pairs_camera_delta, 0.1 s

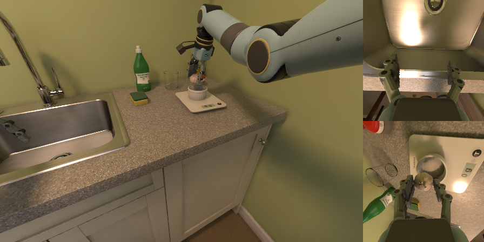R 60 -190 657, -15 65 75, 45 72 -53, 47. L -468 71 371, 0 85 53, 88 -25 40, 104. Camera 1208, 0 -85 -53

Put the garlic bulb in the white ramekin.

R: position x=+10 y=-4 z=+12 rotation rx=+1.0 ry=+0.2 rz=+0.7 grip=-9 | L: position x=+0 y=+0 z=+0
